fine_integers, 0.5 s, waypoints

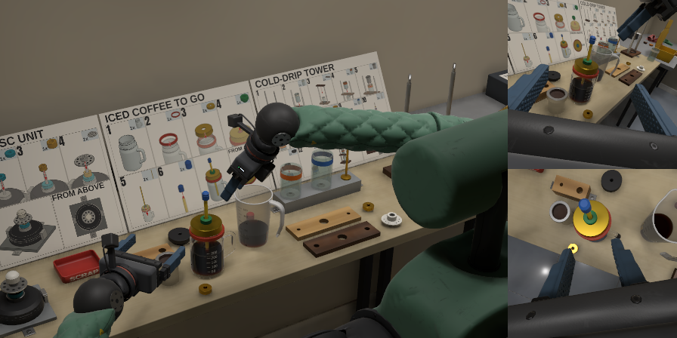R 789 -18 1040, 43 25 -87, 51 -86 1, 46. L 710 202 1013, 60 -80 -7, -80 -60 0, 100. Base. Camera -573 736 1979, 75 -44 -50, -51 -86 1
78852,-1836,103989,-28115,-7745,-7514,4551,71005,20220,101258,17276,-8628,16142,10046,0,0,0

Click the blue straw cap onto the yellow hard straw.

73423,-4999,106349,-27514,-7543,-8651,4551,71031,20230,101243,17279,-8614,16141,10046,-6,-5,2
